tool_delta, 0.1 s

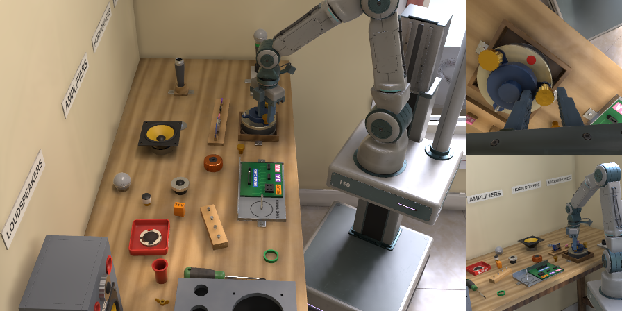R 105 1066 1463, 0 100 1, 63 1 -78, 33. Base. Camera 1153, 0 64 76, 100 0 0

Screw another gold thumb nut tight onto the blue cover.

R501501500500500445500 B500500500
